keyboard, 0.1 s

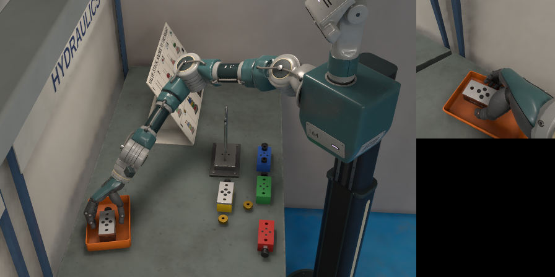R -320 1293 1178, 8 89 -45, -98 0 -17, 67, tips 15 6 124, 21 88 125, 3 87 125, -13 88 122, -28 88 110. Base. Camera 1334, -1 64 77, 100 1 0

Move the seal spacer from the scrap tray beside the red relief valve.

> r1 s1 i2 x1
